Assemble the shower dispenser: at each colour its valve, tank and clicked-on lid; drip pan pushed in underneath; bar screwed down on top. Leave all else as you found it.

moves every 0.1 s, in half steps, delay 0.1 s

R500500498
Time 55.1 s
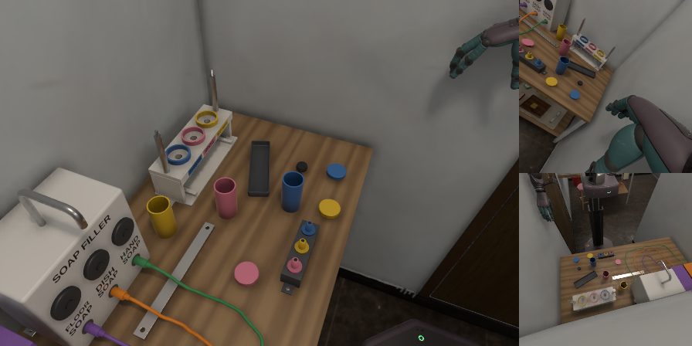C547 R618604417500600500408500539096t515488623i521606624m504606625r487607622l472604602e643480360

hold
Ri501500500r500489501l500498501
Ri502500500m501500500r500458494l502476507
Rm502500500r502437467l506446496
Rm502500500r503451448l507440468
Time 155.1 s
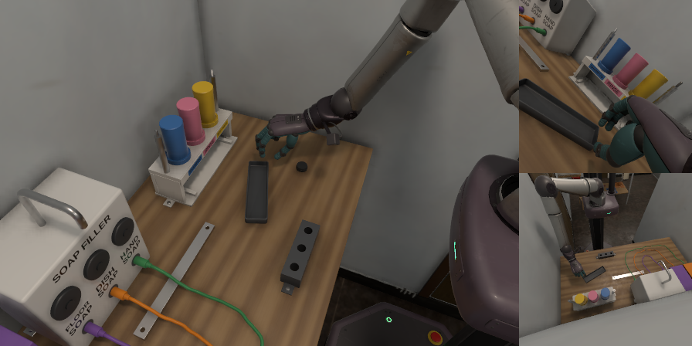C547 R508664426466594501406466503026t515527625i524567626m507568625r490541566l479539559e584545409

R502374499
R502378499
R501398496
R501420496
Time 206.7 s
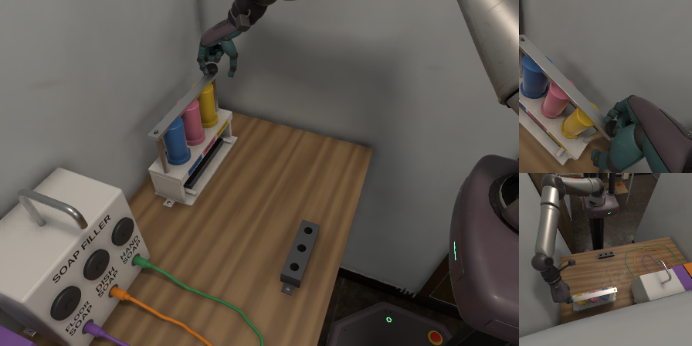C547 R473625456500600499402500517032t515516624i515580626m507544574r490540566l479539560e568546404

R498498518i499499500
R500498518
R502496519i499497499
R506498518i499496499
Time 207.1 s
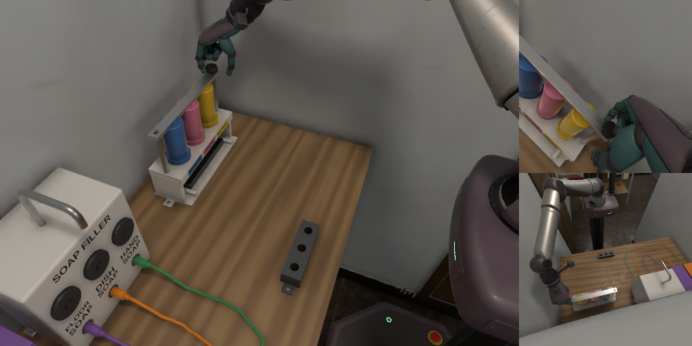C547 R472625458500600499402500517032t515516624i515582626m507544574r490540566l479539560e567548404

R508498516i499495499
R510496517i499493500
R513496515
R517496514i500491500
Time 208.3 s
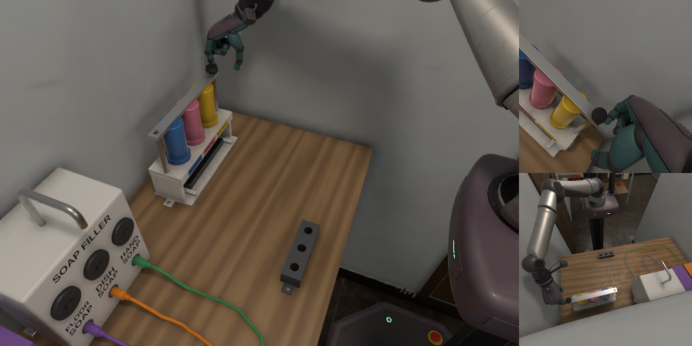C547 R478624464500600500402500519028t515516624i514573625m507543574r490540566l479539560e571548406

R512498484i502497500e514494503
R510500486i501502501e512496503
Ri501505501e505500503
Ri500507501
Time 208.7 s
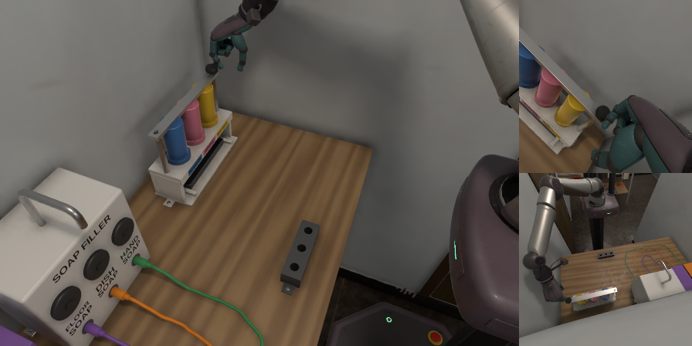C547 R480624462500600500402500518025t515516624i516567624m507543574r490540566l479539560e573546406

Ri500508501
Ri500510501
Ri500511501
R497500493i500512501
Ri499513501
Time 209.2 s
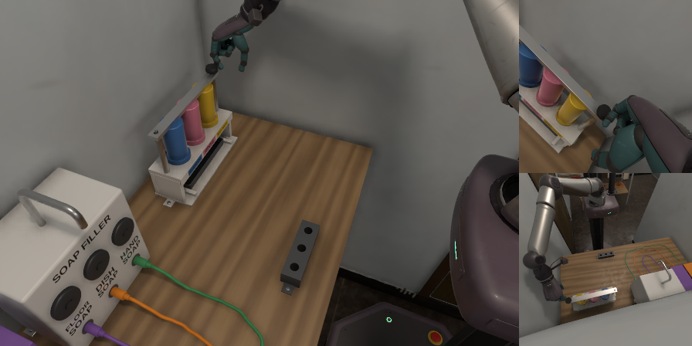C547 R481624462500600500402500518026t515516624i516570625m507544574r490540566l479539560e573546406

Ri499514501
R500500498t500501500i499515501
R511498505i499516501
R507498516i499516500
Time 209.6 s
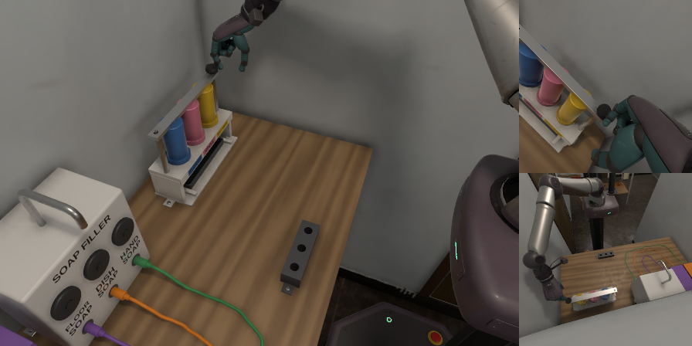C547 R481624462500600500402500518028t515516624i515575626m507544574r490540566l479539560e574546406

R486498525i499514500
R461498524
R444500509i500503499
R441498488i500494500
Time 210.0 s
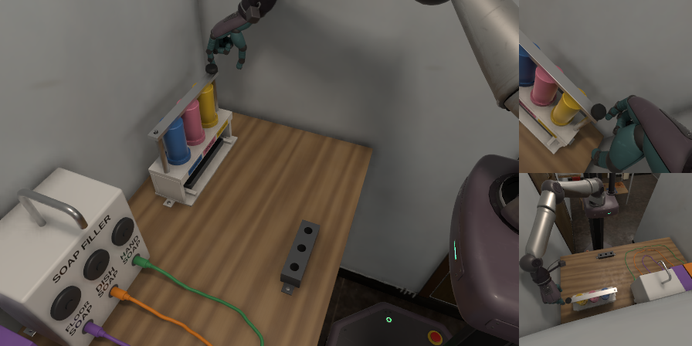C547 R478625466500600499402500518034t515517624i514588626m507544574r490540566l479539560e571550407

R447496465i500490500
R461496458
R477496466
Ri500498500
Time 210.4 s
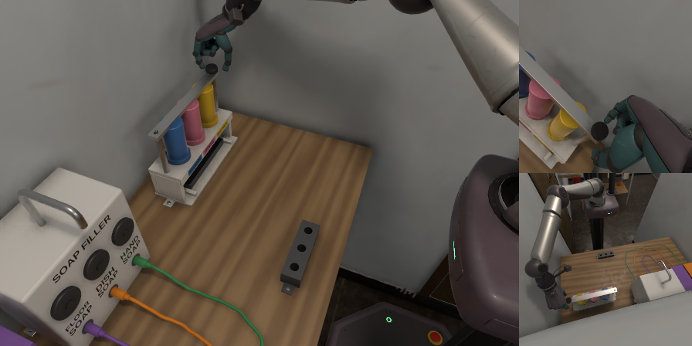C547 R469624461500600500402500518030t515517624i514578625m507544574r490540566l479539560e563552404

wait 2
Ri501500500
hold
R500498500t500504500i500495500
R501498502i500495500
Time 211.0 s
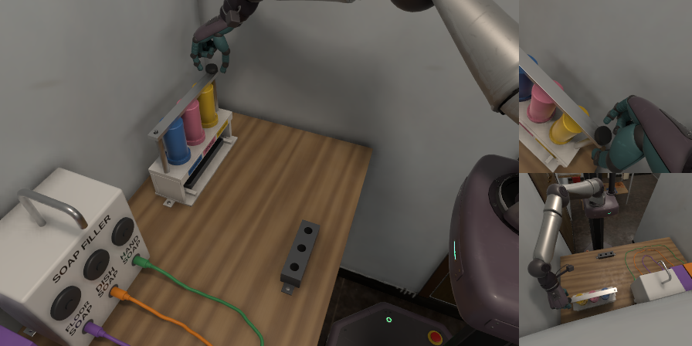C547 R469624461500600500402500518028t515518624i515576625m507544574r490540566l479539560e563552404

Rt500504500i500495500
Rt500503500i500495500
Rt500503500i500495500
R500498498t500503500i500495500
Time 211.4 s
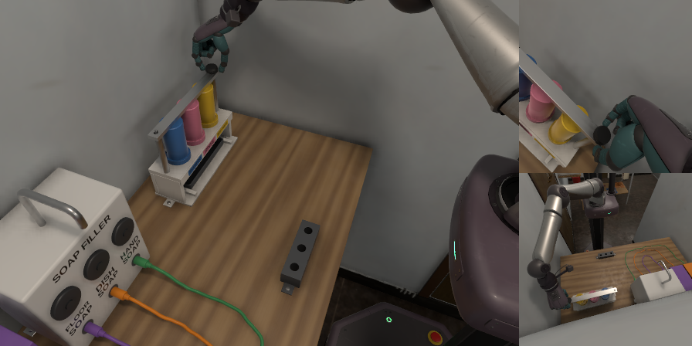C547 R469624461500600500402500518020t515522624i515570626m507544574r490540566l479539560e563552404

Rt500504500i500497500
Ri500500499
Rt500499500i500498499
Rt501514496i502483495m500500499r500500499l500500499
R502498499500506500500t503531489i505467487m500500497r500500497l500500497
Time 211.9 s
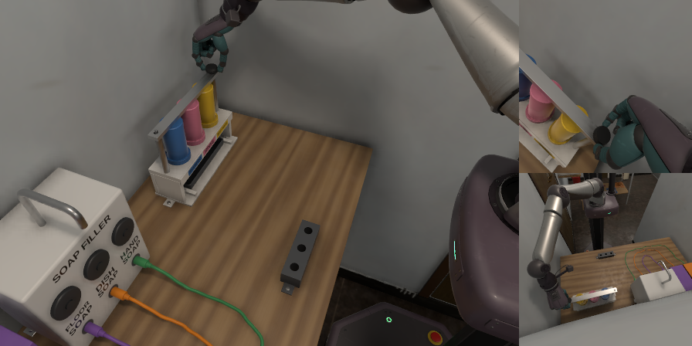C547 R469625461500600500402500518016t515525624i515567625m507544574r490540565l479539559e563552404

R502498499500522500500t506544479i509457477
R503498497500536500500m500500497r500500497l501500497
R503498497500546500500i507458477m500500497r500500497
R502498499500548500500m500500497l501501498
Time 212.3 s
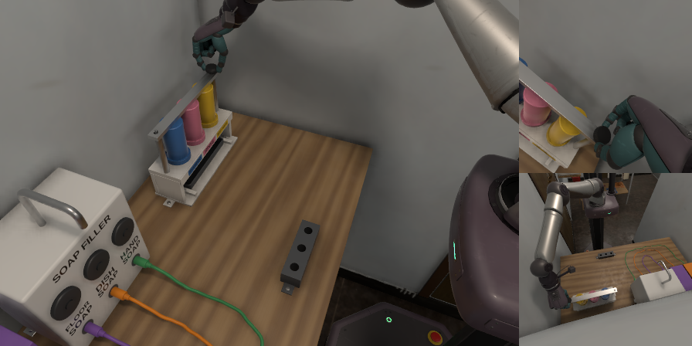C547 R469625461500600499405500530013t514527624i515566625m507544570r490540562l479539556e563550403

R502498499500548500500m500500497r500500497l500500498
R502498499500546498500
R502498499500542498500m500500497r500501497l500500498
R502496499502540499500
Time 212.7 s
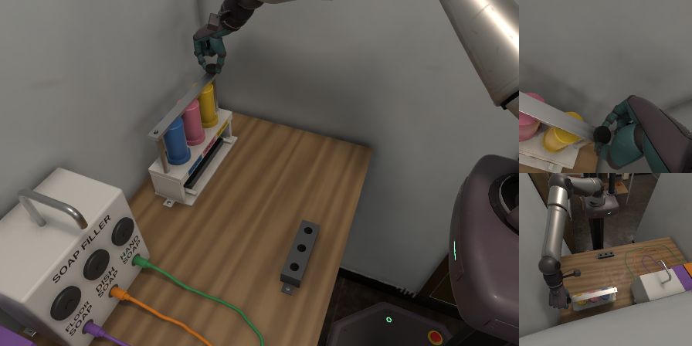C547 R469625461500600499415500553013t514527624i515566625m507544567r490540559l479540554e559542398

R502496499502536500500m500500497l500501498
R502496499502534500500
R502496499500534500500m500501498r500501499l500501499
R502496499500532500500
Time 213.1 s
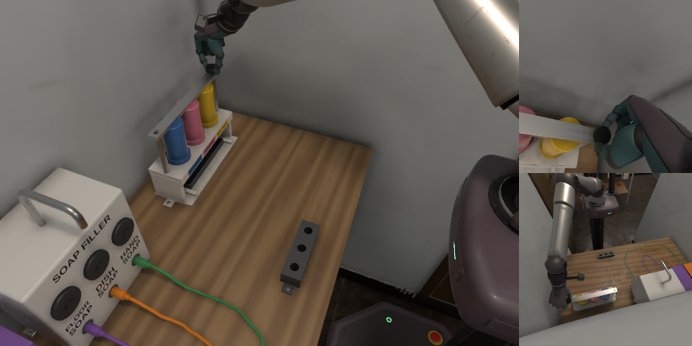C547 R469625461500600500429500570013t514527624i515566625m507544563r490541557l478541552e552537391

R502496499500532500500
R502496499500532500500r499501499l500501499
R502496499500532500500
R502496499500532498500
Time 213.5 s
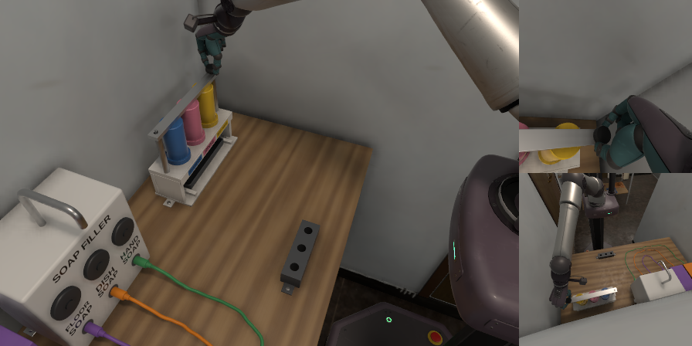C547 R469625461499600500442500582013t514527624i515566625m507545563r490542556l478542551e547536385

R502496499500532498500
R502496499500532498500
R502496499500532500500
R502496499500532500500
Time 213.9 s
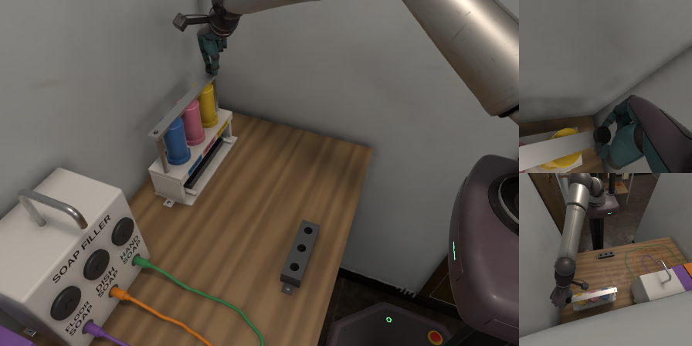C547 R469625461500600500456500590013t514527624i516566625m507545563r490542556l478542551e542536381

R502498499500532500500
R502498499500532500500
R502496499500532500500e477520484
R503496497500528500500
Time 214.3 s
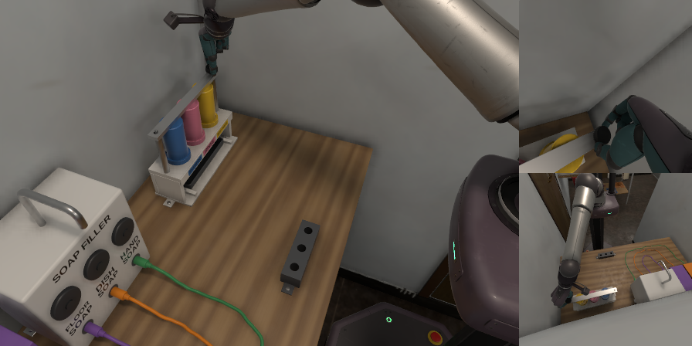C547 R469625461500600500474500596013t514527624i516566625m507545563r490542556l478542551e537539376

hold
hold
hold
hold
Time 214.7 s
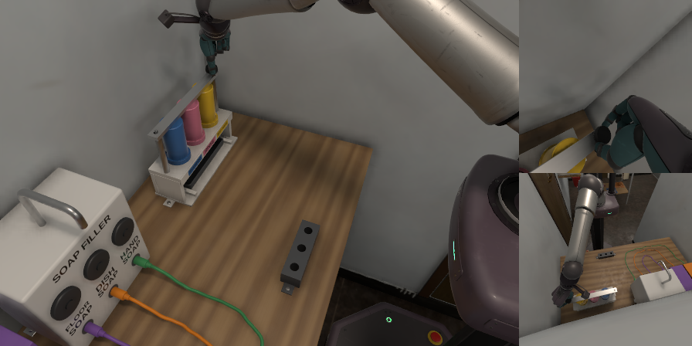C547 R469625461499600500481500598013t513527624i516566625m507545563r490542556l478542551e536540375

hold
Rt505525492i504474491
Rt500502500i500497500
Rt500498500i499502500
R500498498t499497499i498504499
Rt500490499i500508499m500499502r500499502l500499501
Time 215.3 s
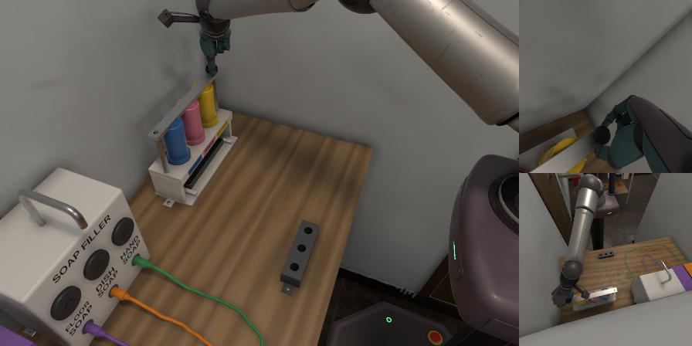C547 R469624461500600500481500598018t514525624i516570625m507545563r490542556l478542551e535540375

Rt501489500i500511500m500499506r500499504l500498504
Rt501493501i499506501m500498507r500498507l501497504
Rt501499501i499501500m500500506l501499505
Rm500500505r500500504
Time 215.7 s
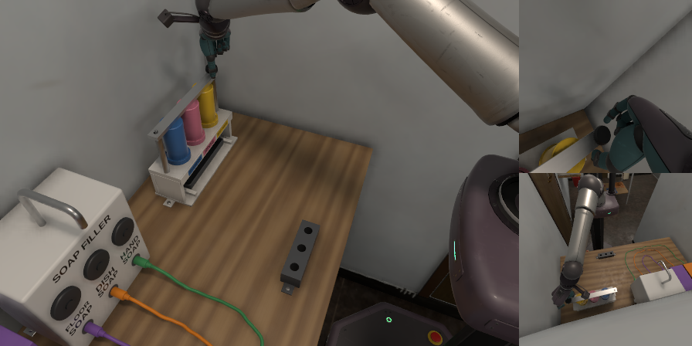C547 R469624461500600500481500598031t514515624i515578625m507543570r490540562l478539555e535540375

Ri500499500r500500502l500500503
R502498499500494500500m499500503r500500502
R502498499500480500500r500500502l501500502
R502498499500466500500
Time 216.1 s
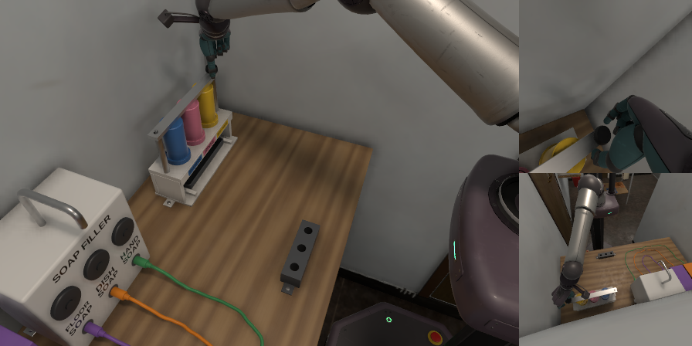C547 R469624461500600500480500598029t515516624i515577625m506543574r490540565l478539558e536540375

R504500499500456500500
R504498501500454500500
R502498499500452500500
R500498498500452500500
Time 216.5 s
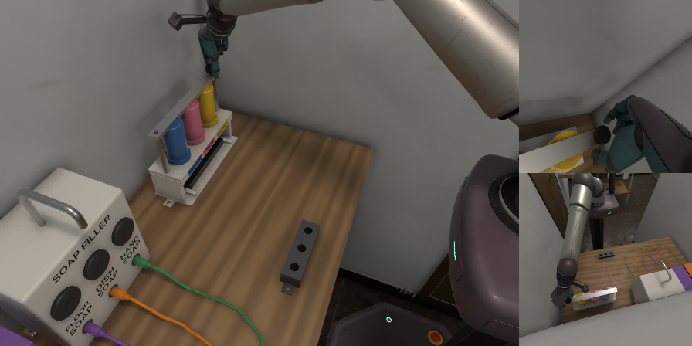C547 R469625461500600500456500590029t515516624i515578625m506543574r490540566l479539559e542537381

R500498498500450500500
R502496499500450502500
R502496499500452502500
R502498499500452502500
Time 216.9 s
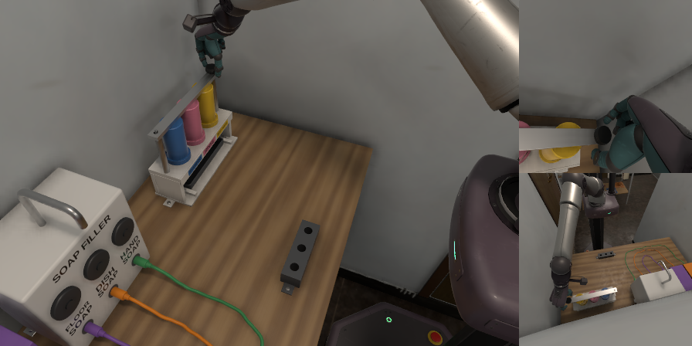C547 R469625461501600500436501577029t515516624i515578625m506543574r490540566l479539559e548536386

R502498500500452500500
R502498500500450500500
R502496499500450500500
R502496499500452502500
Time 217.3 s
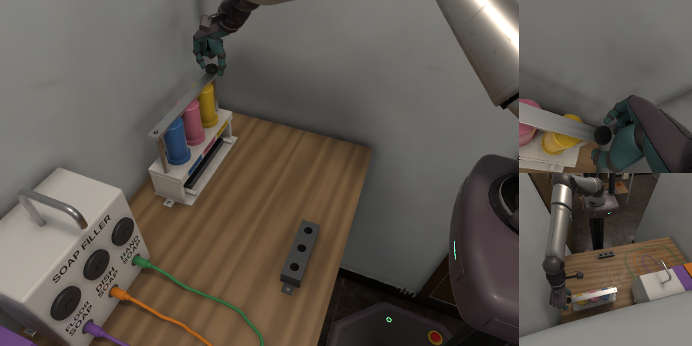C547 R469625461501600500416501554029t515516624i515578625m506543574r490540566l479539559e558541397

R502496499500452502500
R502498499500452502500
R502498500500450500500
R502498499500458500500
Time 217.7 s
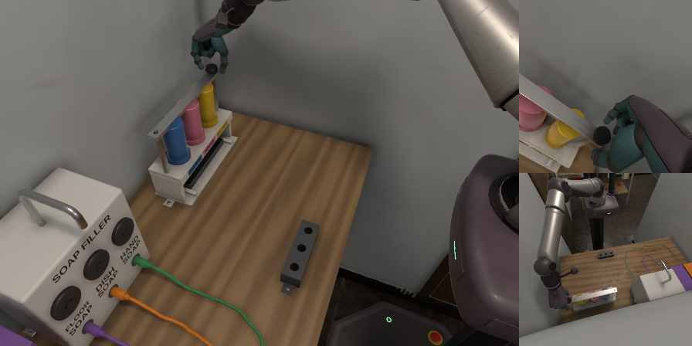C547 R469624461501600500405501530029t515516624i515578625m506543574r490540566l479539559e562548402

R502498499500472502500
hold
hold
hold
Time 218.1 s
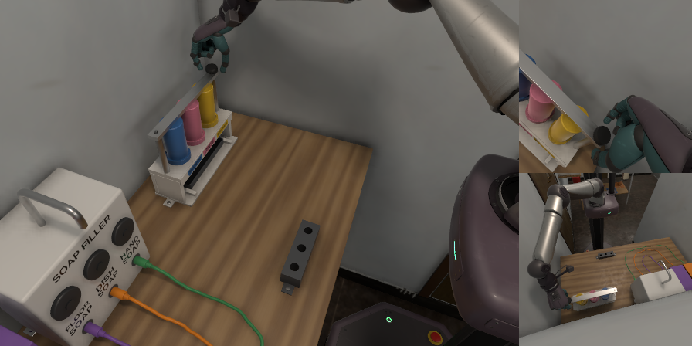C547 R469624461500600500402500519029t515516624i515578625m506543574r490540566l479539559e562552404

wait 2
Rt500505500i500495500
R502500499
Rt500505500i500495500
Rt500504500i500495500
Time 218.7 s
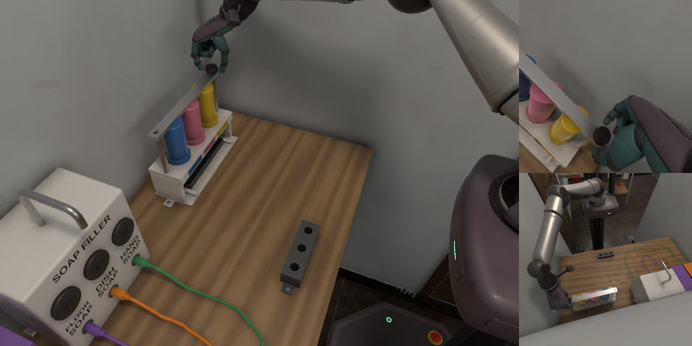C547 R469624461500600499402500518024t515520624i515574626m506543574r490540566l479539559e562552404

R503498497t500504500i500495500
R503498497t500504500i500494500
Rt500504500i500494500
Rt500504500i500499500
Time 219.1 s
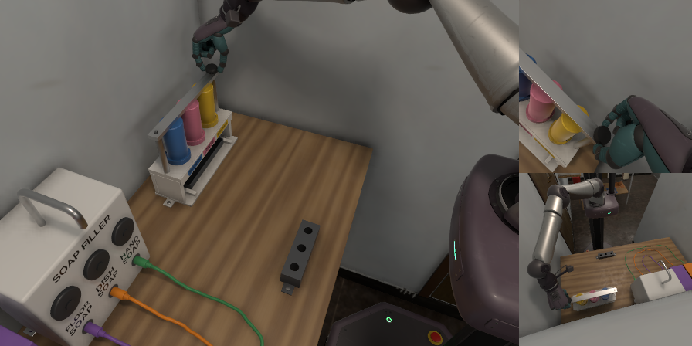C547 R469625461500600499402500518016t515525624i515569626m506543574r490540566l479539559e563552404

Rt501508498i501490497
R502498499502502500500t502525492i504473490m500500497r500500498l500500498
R500498498502514499500t504540482i507459480r500500497
R502496499500530498500t505543478i508457476m501500497l501500497
R503496497500542500500t506544478i508457476m501500497r500500497
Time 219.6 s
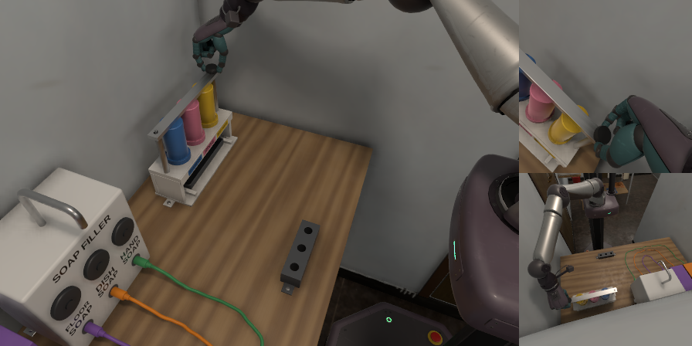C547 R469625461500600500402500522013t514527624i516566625m506543572r490540564l479539557e562550403

R502496499500548500500m500500497r500500497l501501498
R502496499500550500500m500500497l500500498
R502496500500548500500t510543478i508456476m500500497r500500497l500500498
R502496500502544500500
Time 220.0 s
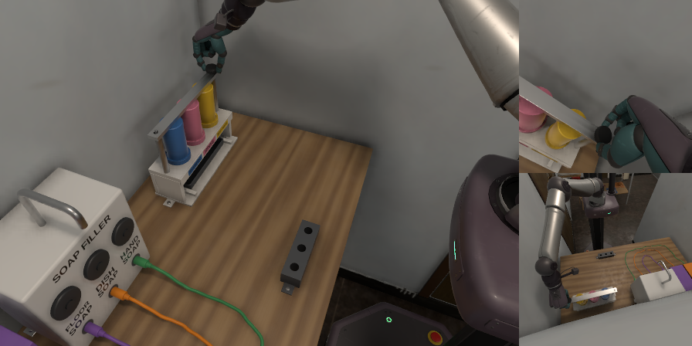C547 R469625461500600499409501542012t511528624i516567625m506543568r490540561l479540555e561544400

R504496501502540500500m500500497r500501497l500501498
R504496501502532500500
R504496501500524500500
R504496501500516498500t513543478m500501498r500501498l500501499
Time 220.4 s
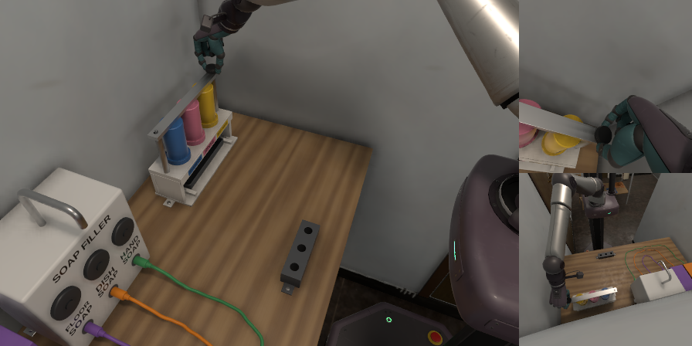C547 R469625461500600500422500563012t511528624i516567625m507543565r490541558l478541552e555538393

R504496501500514498500
R504496501500512498500
R504496501500512500500t512543477m500501499r500502499
R504496501500510500500
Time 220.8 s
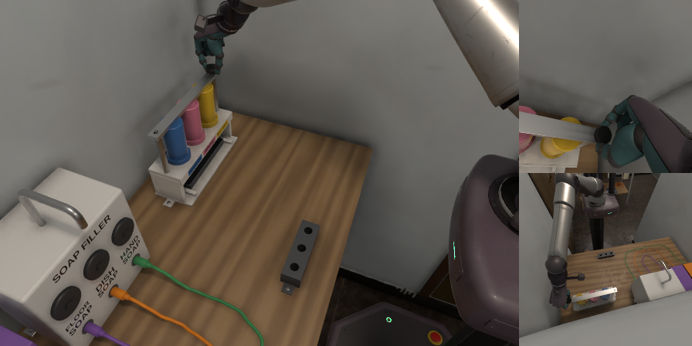C547 R469625461500600500426500568013t512528624i516567625m507544563r490542556l478542551e553537392

R504496501500512500500
R502496500500512500500
R502496500500512498500
R502496500500512498500t513543477e490502491
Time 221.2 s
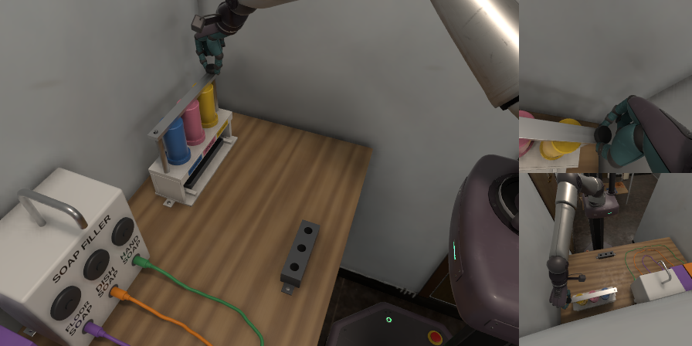C547 R469625461500600500430500572013t512528624i516567625m507545562r490543556l478542551e552537390

R504496501500512500500
R504496501500512500500
R504496501500512500500
R502496499500512498500
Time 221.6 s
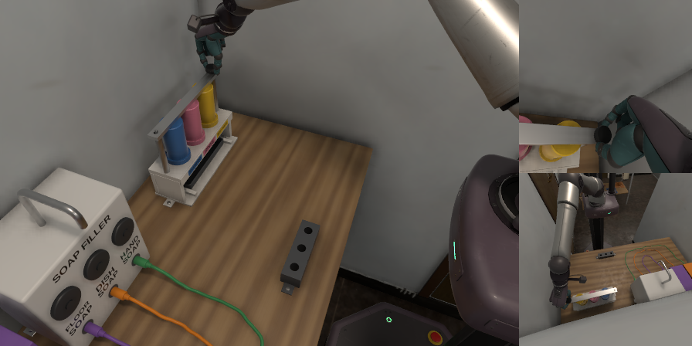C547 R469625461500600500435500576013t512528624i517567625m507545562r490543556l478542551e550536388

R502496499500512498500
R504496501500512500500t514543477i508457476
R504496501500512500500
R502498499500498500500
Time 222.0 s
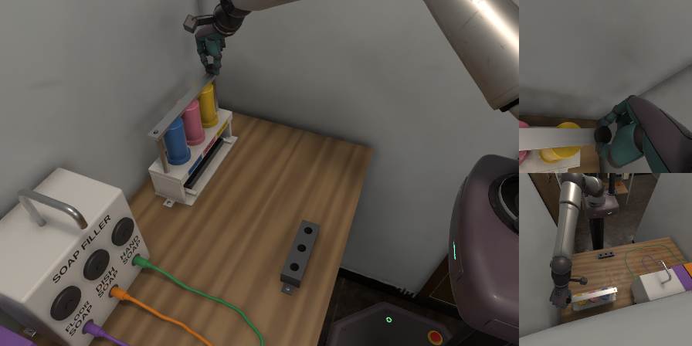C547 R469625461500600500439500580013t513528624i516567625m507545562r490543556l478542551e548536387

hold
hold
hold
hold
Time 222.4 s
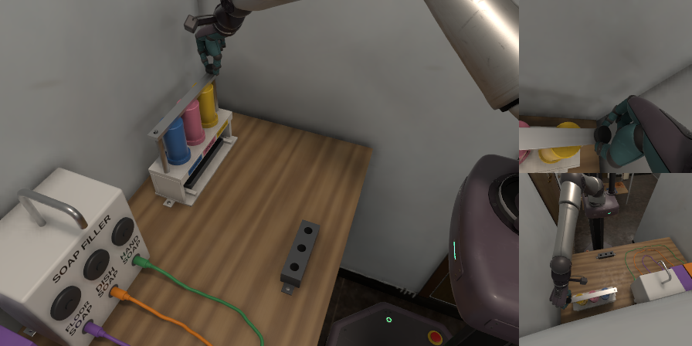C547 R469625461500600500438500578013t514528624i516567625m507545562r490543556l478542551e549536387

R502496499t509532487i505468487
Rt503510498i501490498
R502494499t500499500i500501500
Rt500497500i499503500
R502492499t501494500i500505500m500500501
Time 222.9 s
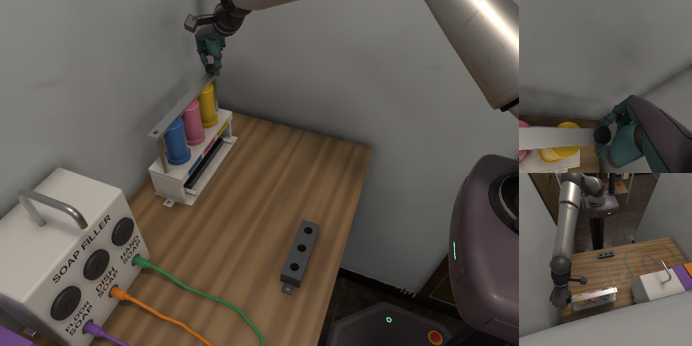C547 R469625461500600500438500578016t513526624i516569626m507545562r490543556l478542551e549536387

R502490499t502484499i500515499m500499505r500499502l500498504
R500480498t501487500i500513500m500499506r500498506l500499503
R503466497t501493500i500505500m500500506r500498504l501498504
R510454494500498500500m500500506r500498506l501499505
